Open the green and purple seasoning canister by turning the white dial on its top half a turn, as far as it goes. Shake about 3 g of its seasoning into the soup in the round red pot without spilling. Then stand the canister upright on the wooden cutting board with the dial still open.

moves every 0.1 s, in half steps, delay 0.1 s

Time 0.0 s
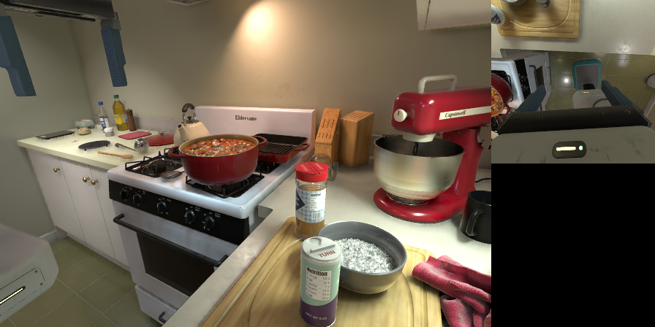C520 R448502335501600500457500410110e355442331

hold
R504504499500504500500
R512508499500512500493
R529520499500526500500
R548532498500544500494
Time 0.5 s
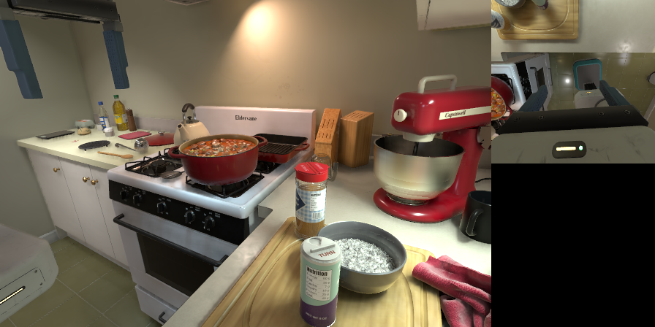C520 R450503335501600500452500412103e356442331

R561544496500558500500
R568548496500564500494
R571550496500566500500
R571550496500568500494
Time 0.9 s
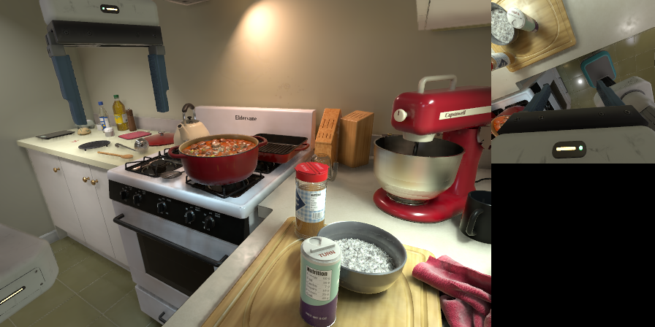C520 R463512334500600500420500440091e368444332

R571552496500570500500
R571552496500570500494
R572550498499568498500
R572550498499568498494
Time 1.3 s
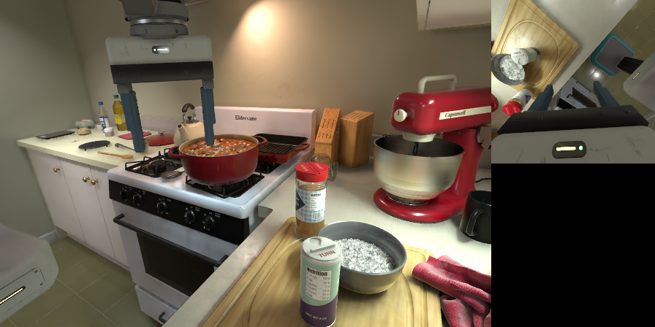C520 R478523334500600500401500486079e384449332

R571550496500568500500
R571552496500568500494
R571552496499568498500
R572550498499568498495
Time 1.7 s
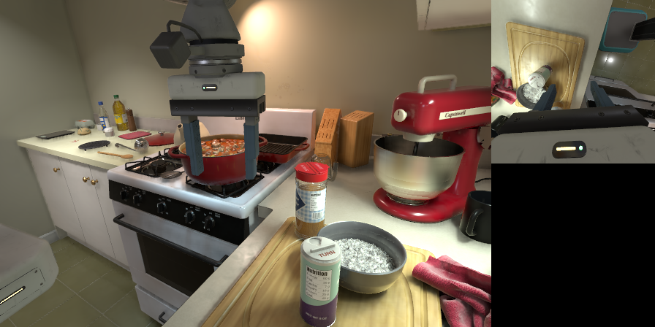C520 R493534333499600500406499534067e400457332

R571548496500568500500
R573550495500566500500
R573548495499564498500
R571544496499560498500
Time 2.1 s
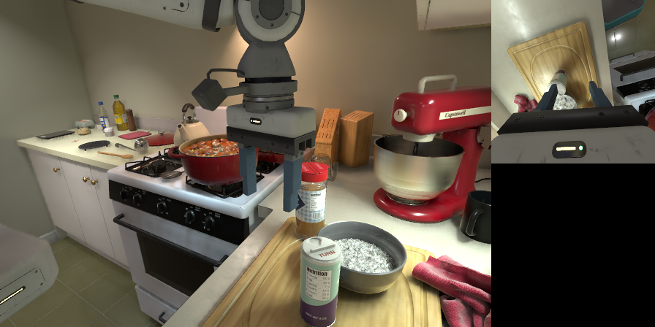C520 R508544332499600500433499574062e415468332

R569538497499554498500
R567534497500546500497
R552526497500536500497
R533516498499524498497
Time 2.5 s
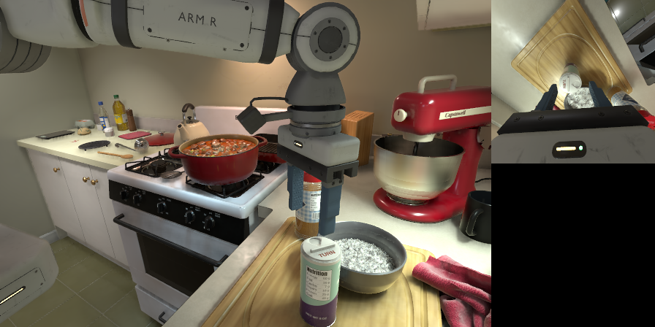C520 R522552331499600500464500593062e429484331

R514506500499512498500
hold
hold
hold
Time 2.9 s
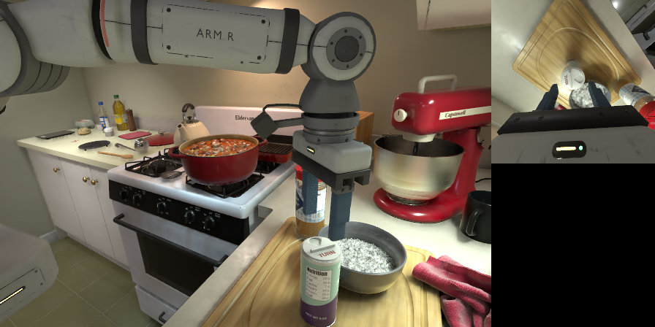C520 R526553331500600500472500596059e433490331

hold
hold
R500500500500500500490
R502504499
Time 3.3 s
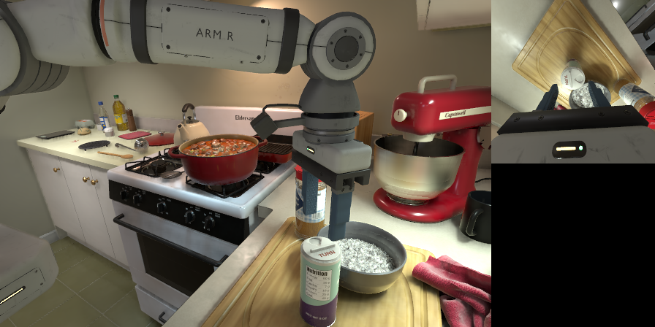C520 R526553331500600500472500596059e433490331

R503508498502498499466
R504516495
R504520495500498500475
R502522496
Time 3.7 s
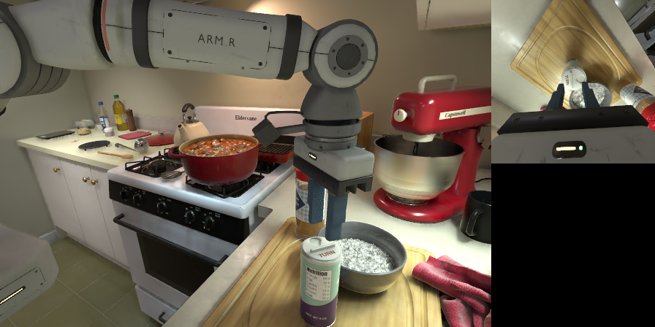C520 R526556330500600500471500596029e433491331

R502520499500498500500
R500516500
R500508500
R500504500
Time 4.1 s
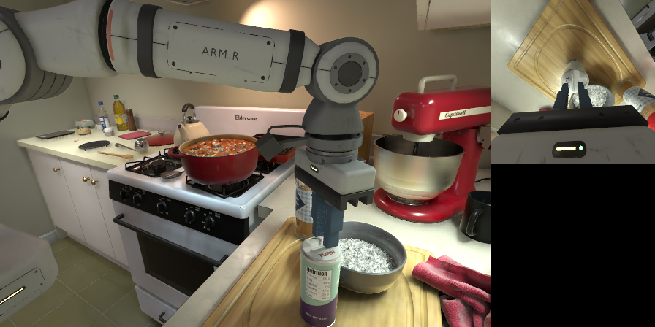C520 R527560330500600500470500595018e434492331

hold
hold
hold
R498500501
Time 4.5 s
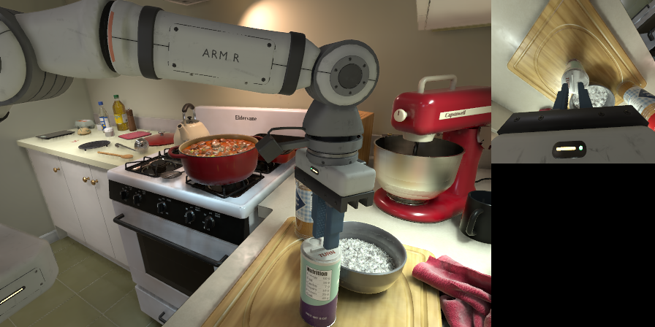C520 R527560330500600500470500595018e434492331

R498504501
R498506501
R498510501
R500510500
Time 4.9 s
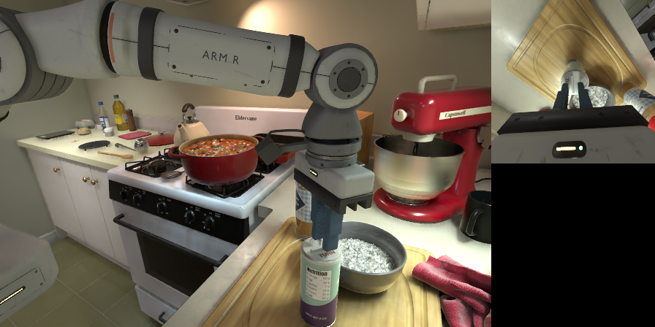C520 R526561330500600500470500595018e434492331

R499510498
R499510498
R500512500
R500512500
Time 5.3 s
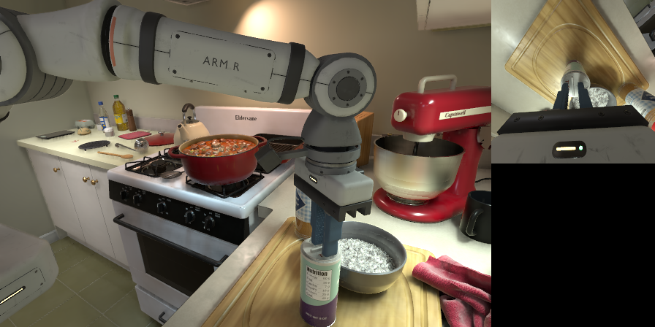C520 R526563330500600500470500595018e434492331

R500500500
hold
hold
R498500501
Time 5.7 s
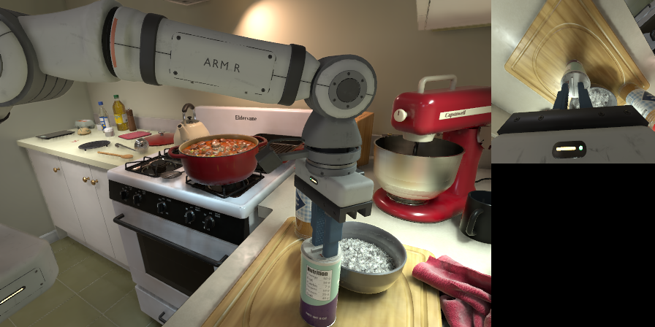C520 R527563330500600500470500595018e434492331

hold
hold
R500500500500500500496
hold
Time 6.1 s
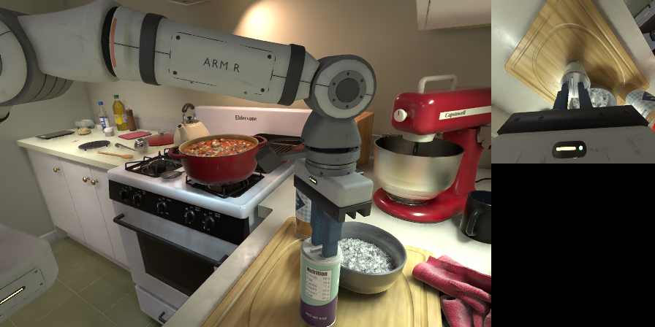C520 R526563330500600500470500595018e434492331

hold
R498500501500500500496
hold
R500500500500500500497
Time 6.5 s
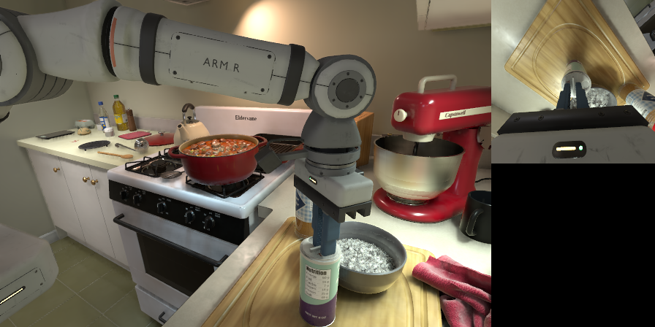C520 R526563330500600500470500595010e434492331

R500500500
R500502500500500500497
R500504500
R500508500
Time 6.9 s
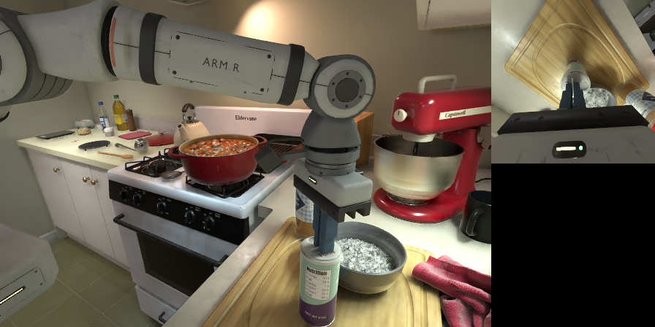C520 R526563330500600500470500595003e434492331

R500510500
R500512500
R502512499500500500506
hold
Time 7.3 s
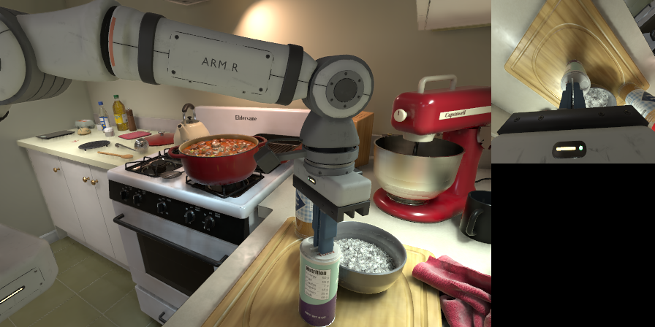C520 R526563330500600500470500595002e434492331

hold
R500514497
R502516499
R502516499500492500500
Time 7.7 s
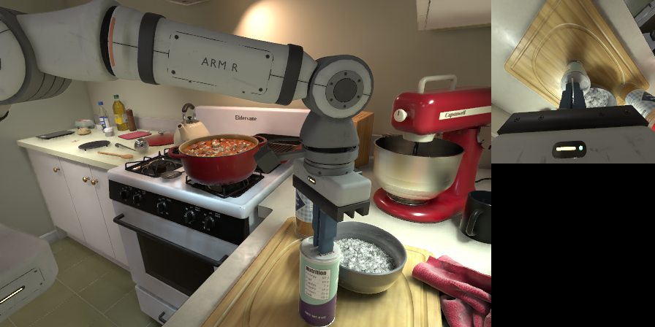C520 R526563330501600500470500595003e434492331

R502514499500478500500
R502514499500452500500
R503514500500424500500
R503512500500406500500
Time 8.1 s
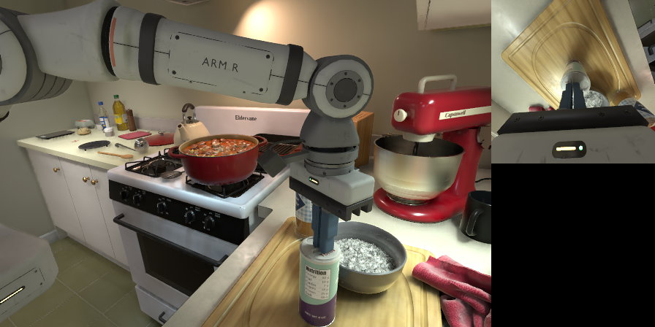C520 R526563331501600500448500586003e434492331

R503512500500402500500
R503514500501400502500
R501514502501400502500
R501512502500400500500
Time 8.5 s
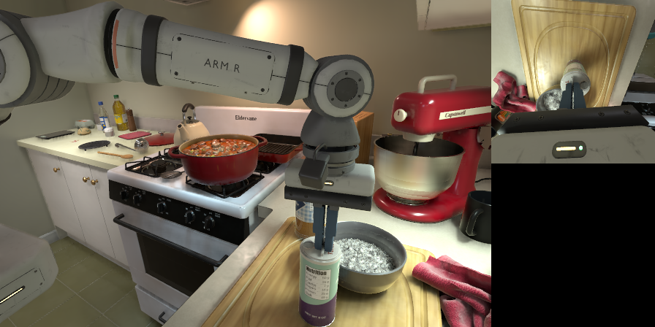C520 R527563331500600500405500532003e435493331

R500512500500402500500
R500512500501402502500
R500514500501400502500
R499514498500400500500
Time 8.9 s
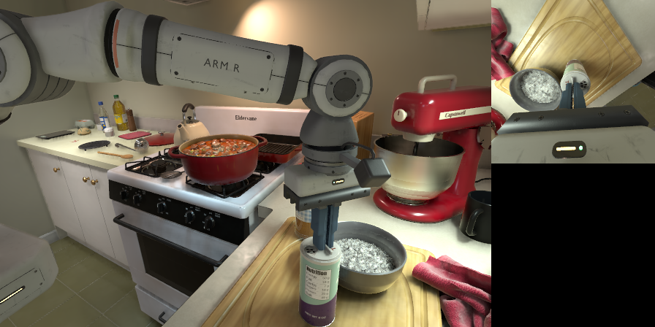C520 R527563332500600500407500463003e434493332

R497514500500400500500
R499512498500400500500
R499512498500400500500
R499514498500402500500
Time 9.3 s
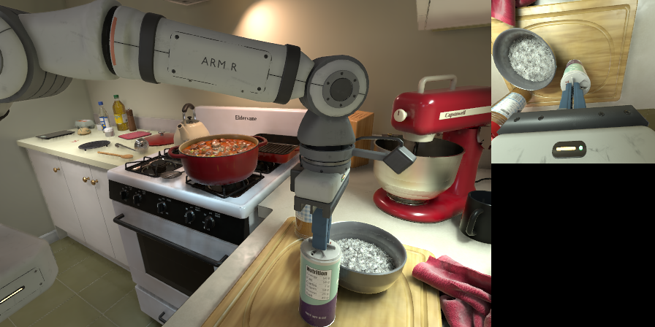C520 R526563333501600500454500411003e434492332

R498514497500402500500
R498514497500402500500
R499512496500416500500
R500514497498432501500
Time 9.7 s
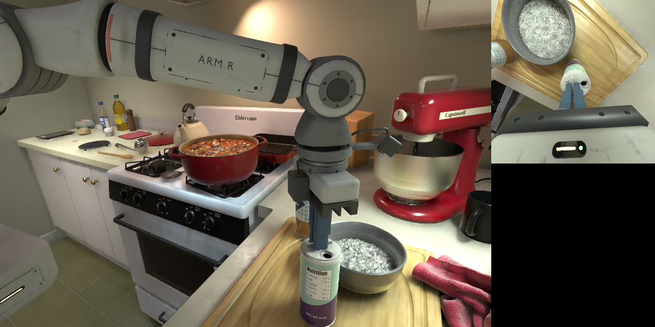C520 R525563332501600500521500402003e433491332

R502512496498452501500
R500512500500466503500
R500512500501480502500
hold
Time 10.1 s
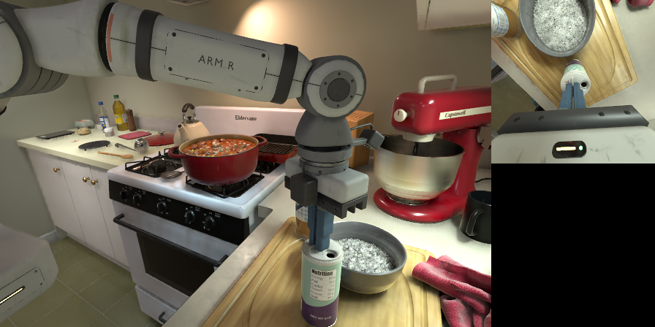C520 R525563332501600500550499414003e433490332

hold
R500510500500500500513
R500508500
R500506500
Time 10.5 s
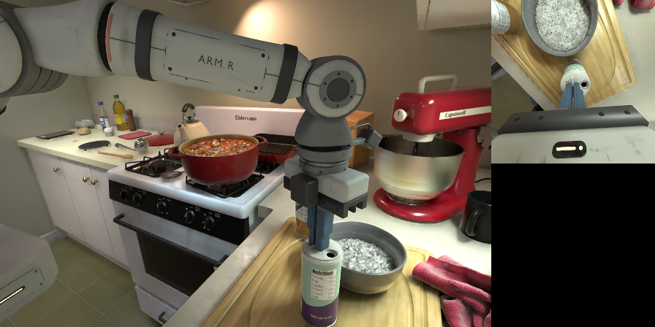C520 R525563332501600500552499414003e433490332

hold
R500502497
R500500497501500502507
R502496499
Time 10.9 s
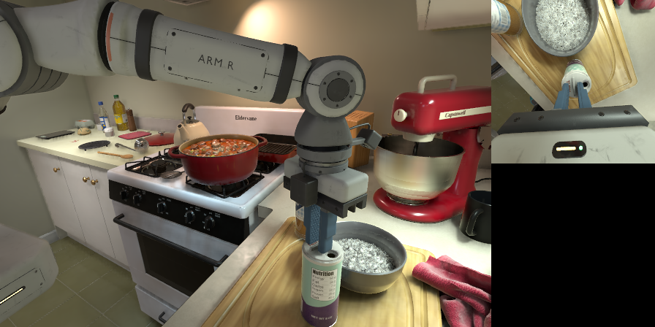C520 R525563332501600500552500415020e433490332

R500492500500500500521
R497484500499506496500
R494476499500514493535
R490478497501526484500
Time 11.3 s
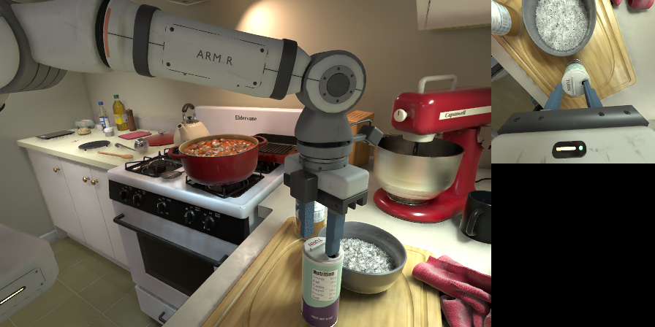C520 R525561332502600500549499413045e432489332

R489484495503538473533
R484492494506544467500
R480498497508542460523
R480510497511536453500
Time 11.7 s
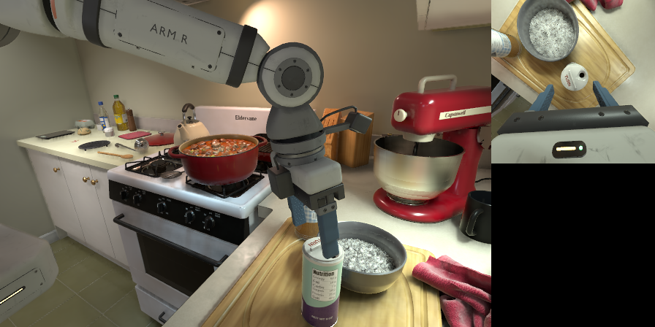C520 R522559331521598500524495403081e423476331

R479516498510530449509
R482520498510522449500
R490524500510516451500
R500532500506508454500
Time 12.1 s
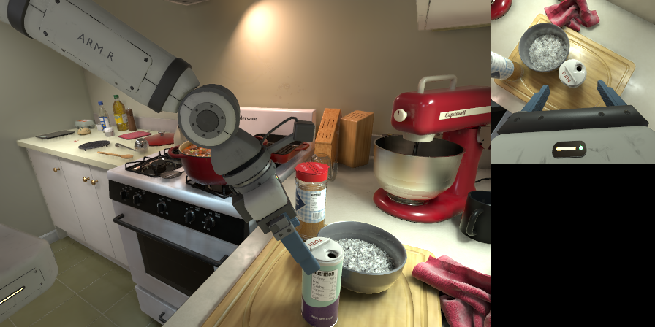C520 R519562331555584500503498400095e409463331

R507536500503504456500
R510538500500502458500
R512538499500500458500
R510536500499500461500
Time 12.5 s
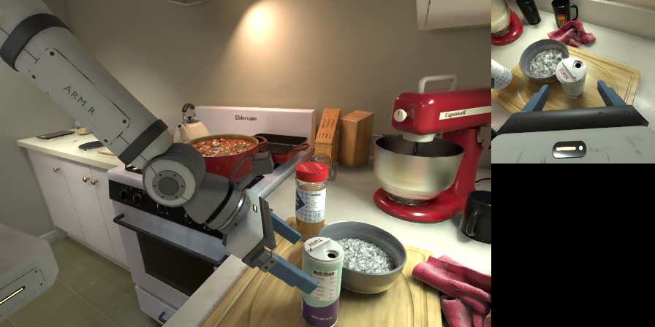C520 R520570331577563500500500400095e410464331

R509532499499500464500
R506520501500500473500
R503512500500498483500
hold
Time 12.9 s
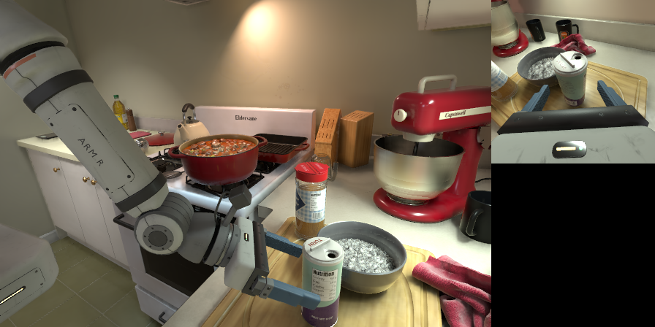C520 R522576331590545500500500400095e418471331

R499502498
hold
hold
R506500501
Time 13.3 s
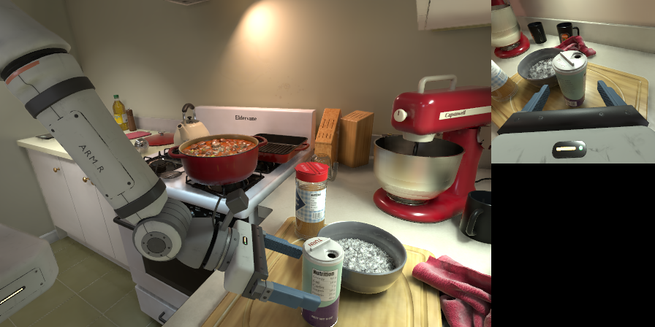C520 R521576331590543500501500400095e419472331

R511502502500500500497
R523506501
R533508501502502499497
R536510502502502499497
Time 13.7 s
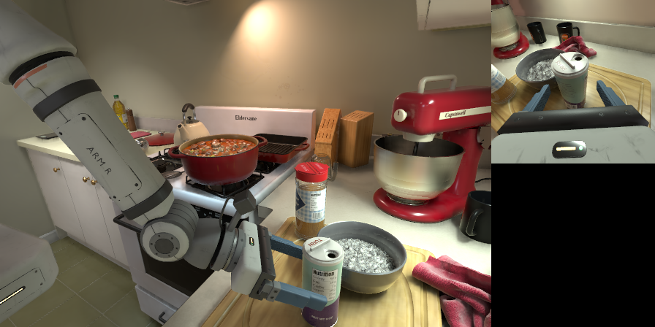C520 R525577331590543500501500400090e420474331

R533510501500500500497
R524504500500500500497
R514502500500500500497
R506500501500500500497
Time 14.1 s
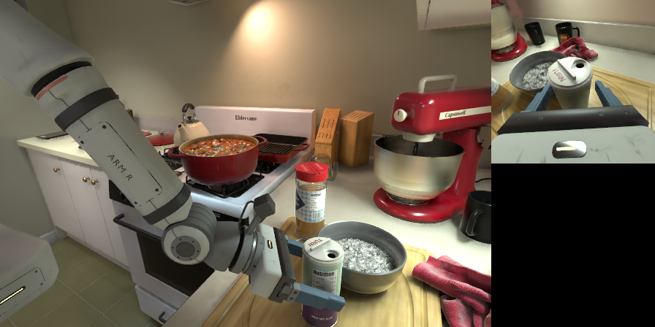C520 R531579331590543500500500400084e424478331

R501500502500500500497
R500500500500500500497
R500500500500500500497
R500498500500500500497
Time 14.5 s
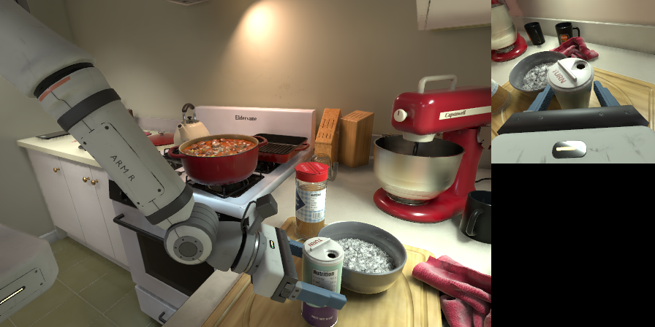C520 R531579331590543500500500400078e424478331

R500498500500500500497
R500500500499500498497
R500500500499500498497
R500500500500500500497
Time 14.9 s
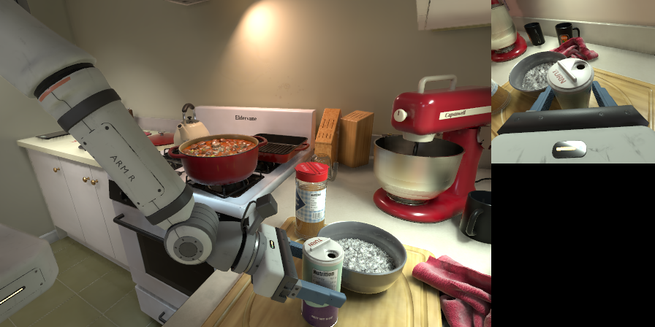C520 R531579331591542500500500400072e424478331

R500498500500500500497
R499498498500500500497
R500500500500500500497
R500500500500500500497
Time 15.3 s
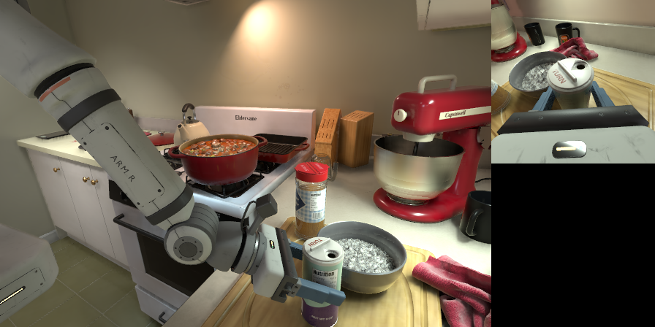C520 R531579331591542500500500400066e424478331

R498500501500500500497
R498500501500500500497
R500498500500500500497
R500498500500500500497
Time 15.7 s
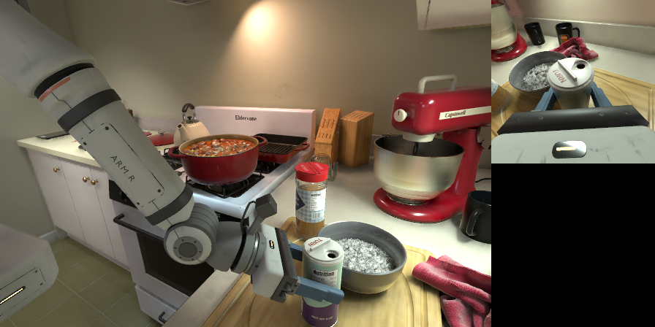C520 R531579331591542500500500400060e424478331

R500500500500500500497
R500500500500500500497
hold
hold
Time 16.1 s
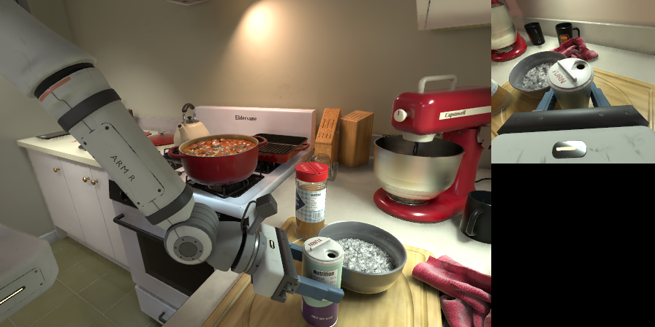C520 R531579331590543500500500400058e424478331

hold
hold
R500488500
R500472500
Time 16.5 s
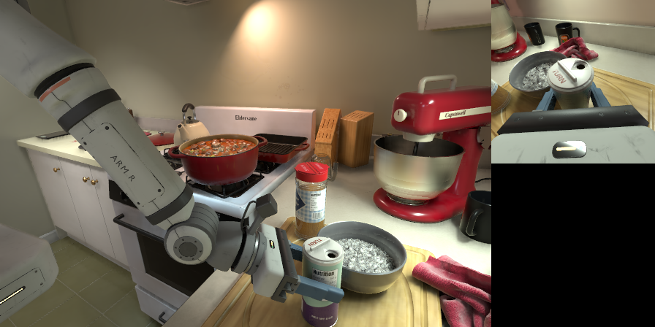C520 R531579331590543500500500400058e424478331

R500442500
R497418500
R498400501
R497396507502498499500
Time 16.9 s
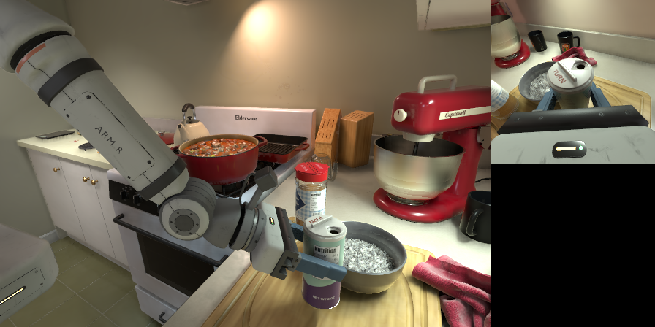C520 R531566331590543500500500400058e419472331

R493400525502494499500
R486406542500492500500
R480414558500490500500
R475422572500488500500
